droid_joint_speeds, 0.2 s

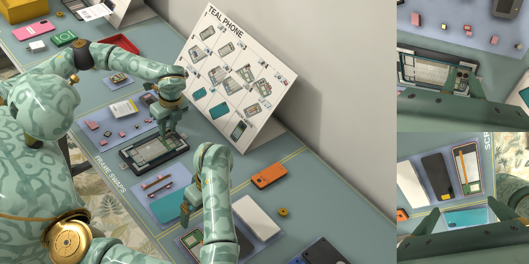R joints 139 65 -95 120 -114 127 -78, 468 -294 101, 0 1 -100, -100 1 0, 110. L joints 119 13 -87 80 -123 118 -62, 592 28 39, -1 0 -100, 100 0 -1, 27. Torso joints 116. Base. Camera -48 -757 1145, 48 48 -74, 78 -62 10

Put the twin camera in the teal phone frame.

[0.00, 0.00, 0.00, 0.00, 0.00, 0.00, 0.00, 0.00, -0.04, 0.03, 0.01, 0.01, 0.02, -0.03, -0.04, 0.77, 0.000, 0.000, 0.000, 0.00]
